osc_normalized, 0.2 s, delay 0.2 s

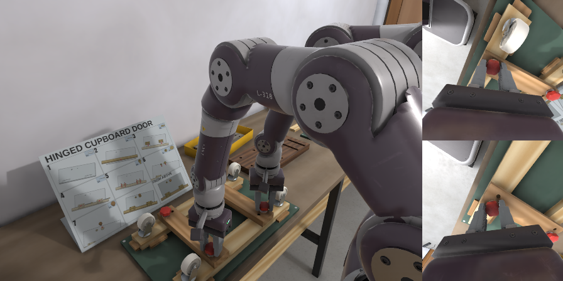R 443 -106 67, 0 0 -100, 75 66 0, 29. L 444 117 69, 0 0 -100, 95 32 0, 29. Base. Camera 79 443 636, 65 -60 -47, -69 -72 -3

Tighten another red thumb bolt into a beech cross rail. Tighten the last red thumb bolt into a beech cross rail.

[0.002, 0.002, -0.001, 0.004, 0.000, -0.689, 0.98, -0.003, -0.002, -0.002, -0.002, -0.001, -0.690, 0.98, 0.000, 0.000, 0.000]
